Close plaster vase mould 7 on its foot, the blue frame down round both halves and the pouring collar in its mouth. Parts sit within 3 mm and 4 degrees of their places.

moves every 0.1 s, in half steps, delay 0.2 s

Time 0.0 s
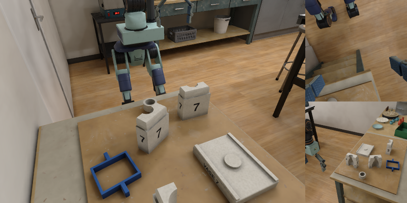C536 R521562488500600501595500530138e478459556

hold
B504500500
B513500500
B525500500
B537500500
B548500500
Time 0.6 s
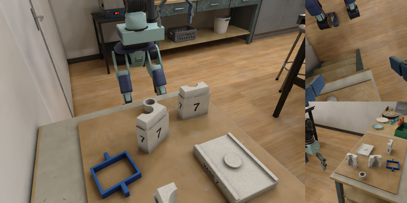C536 R522561485500600500595500530138e478459554

B557500499
B561500499
B563500500
B563500500
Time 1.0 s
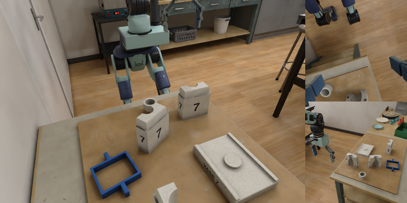C536 R529562464500600500595500530138e484459535

B560500499
B555500499
B547500500
B538500500
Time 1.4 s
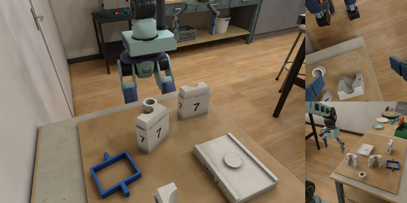C536 R537562437500600501595500530138e493459509

B526500500
B513500500
hold
hold
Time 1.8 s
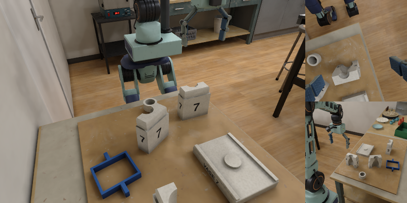C536 R542562423500600501595500530138e498459492

hold
hold
hold
hold
R497510492498500499500
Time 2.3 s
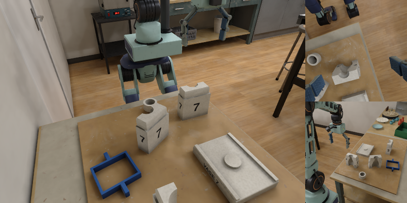C536 R542562424500600501595500530138e498459492

R492522480495500497500
R485540462488500497500
R480556449485498495500
R477566441483498494500
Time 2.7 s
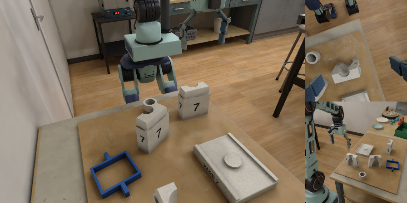C536 R540565421501600498595500530138e498459491

R476568438481498493500
R476566440479498492500
R476562442481500493500
R485544457486500496500
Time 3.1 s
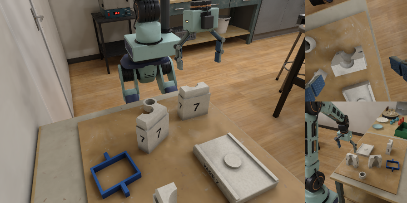C536 R536579408506599485595499531138e499461484

R491528473490500498500
R494512488
R497504496
hold
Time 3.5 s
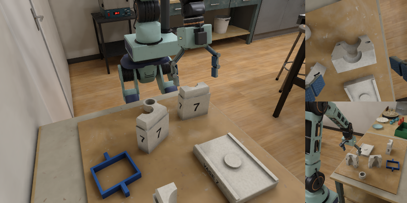C536 R533588400509597477595499532138e500463477

hold
R500514500
R500532500
R502558501
R503570499498500499500
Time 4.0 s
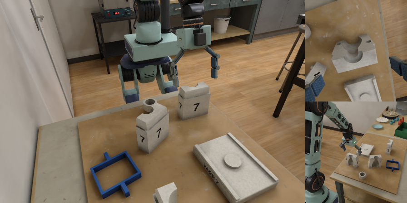C536 R532589400509597476595499532138e500463476

R502562501
R500542500
R500518500
hold
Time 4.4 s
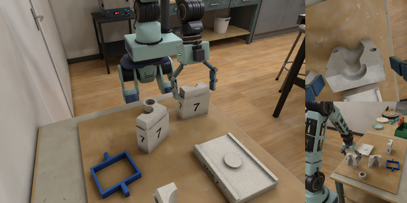C536 R533602400509597476595499532138e504467468

hold
hold
hold
R500500500500498500460
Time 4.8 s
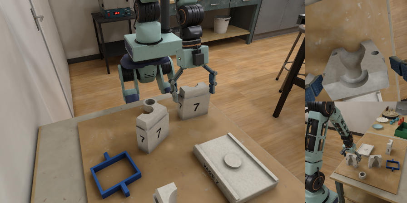C536 R533604400509597476595499532138e504468466

hold
R500500500500500500500
hold
hold
hold
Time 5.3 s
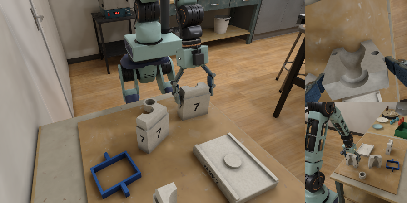C536 R533604400509597476595499532118e504468466

R501492498
R502476492
R507458470
R517446442
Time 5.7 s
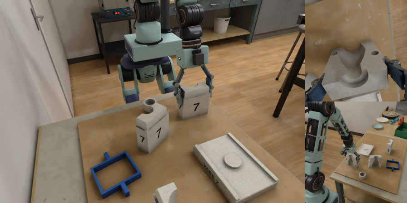C536 R533604400509597476595499532109e504468466

R523446418500498500500
R526456404
R528468398498498499500
R529476397496498498500
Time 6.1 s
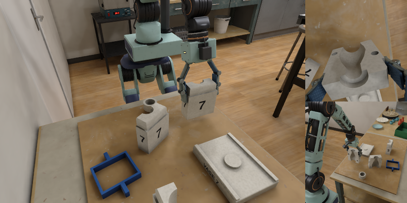C536 R536594388509597477594499533109e503469465

R528480394
R528484394496498498500
R527488396
R530488395
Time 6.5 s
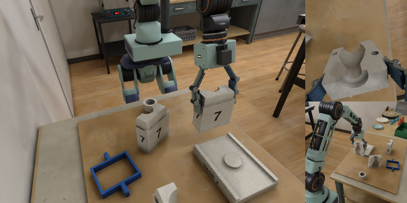C536 R542589366509597477594499534109e506478451

R529494397496498498500
R530502395
R523512414496498500500
R516518448
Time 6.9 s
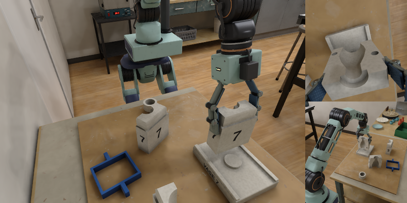C536 R548588343510597478593499535109e511494437

R509512476
R502502490
hold
hold
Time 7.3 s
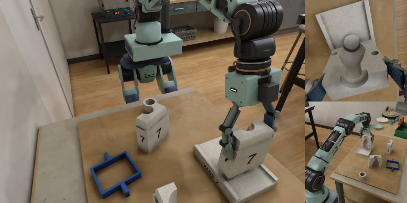C536 R552593330510597477593499536109e515511428

hold
hold
hold
R499494502
hold
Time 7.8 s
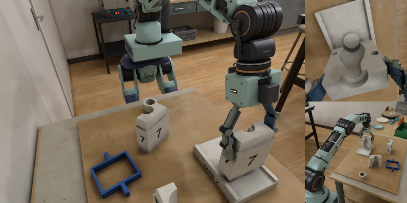C536 R552593330510597476593499536109e515511428

R499494502
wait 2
R499498502
R501502503501500498500
R501506503
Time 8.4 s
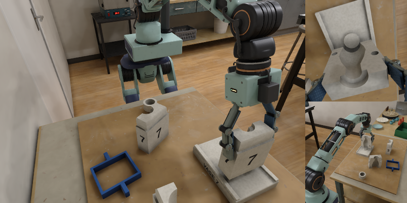C536 R552593330510597476593499536109e515511428

R501508503
R500506504
R500504504
R498504504
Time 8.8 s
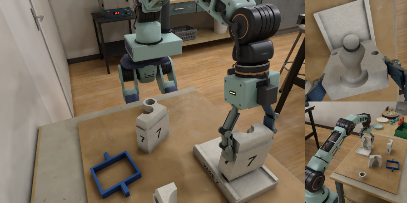C536 R552595330511597476593499536109e515511428

R497506505
R497506505
R498504504
R499502502
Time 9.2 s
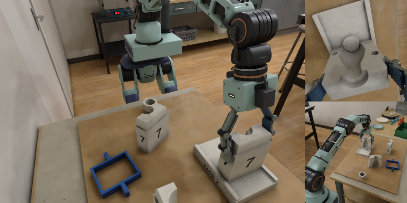C536 R552597331511597476593499536109e514510428

hold
hold
R499500502500500500528
hold
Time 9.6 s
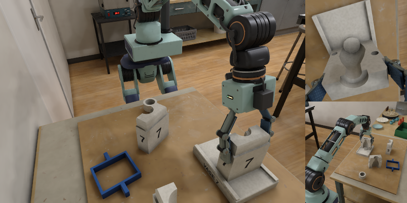C536 R552598331511597476593499536109e514510428

R499498502
R500496500
R500484500
R500468500
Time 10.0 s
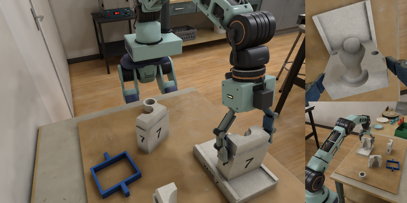C536 R552597331510597476593499536132e514510428

R499440502500502500500
R493422506502510501500
R481428513504526502500
R469452519506542501500
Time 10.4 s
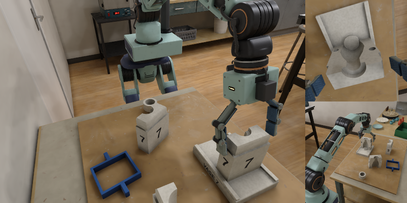C536 R552590331510597476593499536137e514507429

R460472523506552501500
R457486526506556501500
R457494526506554501500
R458498524506554501500
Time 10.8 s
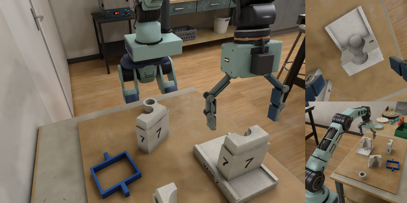C536 R545579335503597477600499508137e515501433

R457502526507556499500
R457504526507556499500
R458506524505556498500
R457510526505556498500
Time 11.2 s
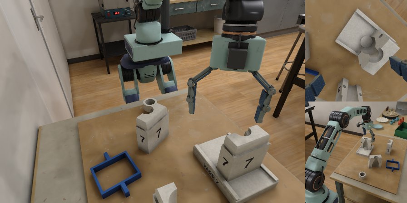C536 R536578341495598483594499466137e515497436

R457510526506556496500
R458510524506556496500
R457510526504556495500
R458512527504554497500
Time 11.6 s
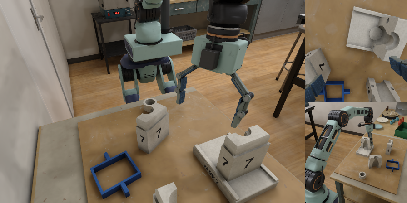C536 R527580346491599490572499430137e515494438

R457512526504554497500
R458512524504556495500
R458510524503554495500
R459512525501554494500
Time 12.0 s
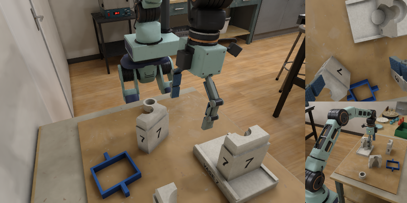C536 R517582352491600497536500407137e513492439

R459512525501556494500
R458510524500556496500
R457512526500554496500
R459512525500554496500
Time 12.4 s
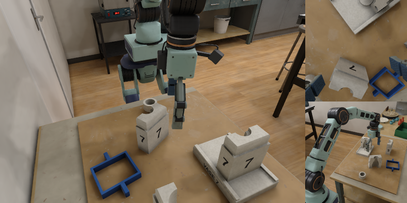C536 R508585358495600501494501400138e510489441

R460510523500554496500
R463510522499548497500
R470508517499536497500
R481504511499524497500
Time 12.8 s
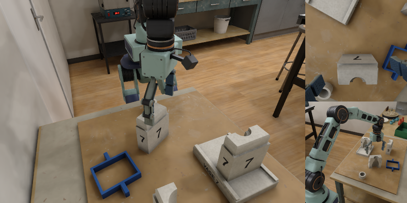C536 R499587363499600502453501412137e508486443

R491504505500512500500
hold
hold
hold
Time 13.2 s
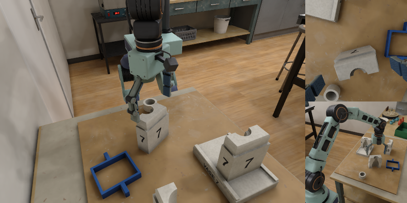C536 R494588366501600501436502423137e507484444

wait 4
R500502500
hold
hold
hold
